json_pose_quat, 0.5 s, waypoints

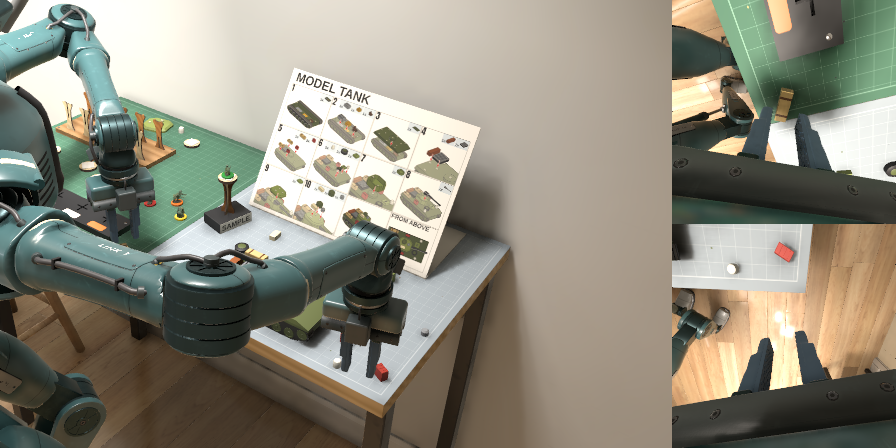R 474 -388 99, 0 -1 -100, 69 -72 1, 26. L 285 137 51, -1 0 -100, 100 0 -1, 27. Base. Camera -8 -1052 888, 45 70 -56, 87 -49 7
{"right": {"position": [0.474, -0.388, 0.099], "rotation": [0.005, 0.928, 0.372, 0.001], "gripper": 0.026}, "left": {"position": [0.285, 0.137, 0.051], "rotation": [0.003, -0.708, -0.706, 0.003], "gripper": 0.027}, "base": [0.000, 0.000, 0.000]}

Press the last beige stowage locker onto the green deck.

{"right": {"rotation": [0.006, 0.928, 0.374, 0.000]}, "left": {"position": [0.284, 0.138, 0.033], "rotation": [0.005, -0.709, -0.705, 0.004]}, "base": [-0.001, 0.000, 0.000]}
